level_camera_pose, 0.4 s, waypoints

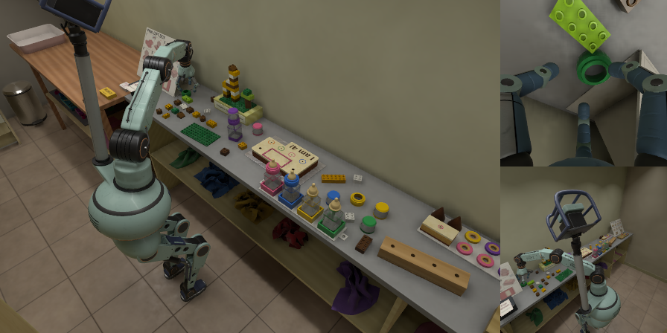R -396 949 1742, -7 99 14, -82 -14 55, 70, tips 0 -43 146, 37 21 146, -37 22 146. Base. Camera 1001, -3 67 74, 100 5 0
R401737686493599514418486555070t500500500i500500500m500500500 B500500500

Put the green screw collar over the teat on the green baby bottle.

R396741686493599514417486555070t500501500
